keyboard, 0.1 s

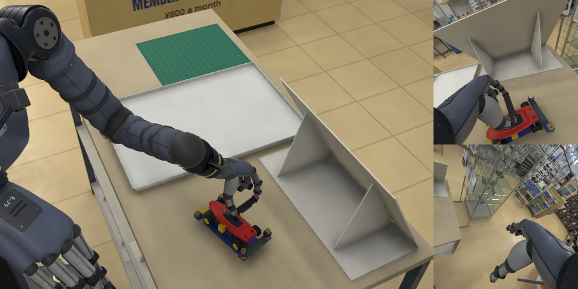R -190 542 341, 0 100 0, 90 0 -43, 96, tips 15 -12 123, 21 106 124, 4 106 125, -13 107 122, -28 104 102. L 67 909 740, 20 95 -23, -75 0 -66, 36, tips 15 -10 124, 15 -78 125, 6 -45 62, -10 -43 56, -22 -42 51. Base. Camera 1010, 0 70 71, 100 0 0

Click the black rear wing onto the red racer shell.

L> d2 s14 x15
